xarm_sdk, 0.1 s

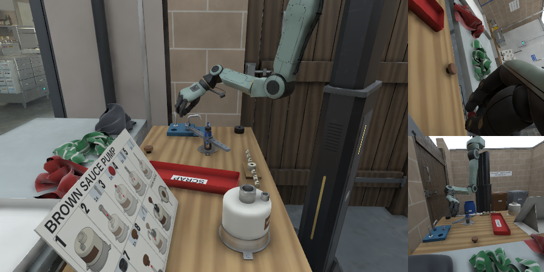R 594 118 151, 48 10 -87, 9 98 16, 5, tips 19 44 149, 31 70 151, 8 66 149, -14 52 67. Base. Camera -317 974 531, 62 -69 -38, -74 -67 1
arm.set_servo_cartesian([593.6, 118.3, 150.8, 169.6, 27.6, 170.2])
arm.set_gripper_position(35)
arm.move_thumb(18.9, 44.3, 148.7)
arm.move_index(30.9, 70.0, 150.5)
arm.move_middle(7.7, 66.4, 149.2)
arm.move_ring(-13.7, 51.8, 67.5)
base.move(0.0, 0.0, 0.0)

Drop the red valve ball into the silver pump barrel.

arm.set_servo_cartesian([573.0, 161.9, 166.5, 169.6, 25.5, 169.2])
arm.set_gripper_position(0)
arm.move_thumb(21.0, 54.7, 145.8)
arm.move_index(29.7, 62.7, 148.5)
arm.move_middle(7.6, 63.5, 147.9)
arm.move_ring(-13.6, 51.9, 67.5)
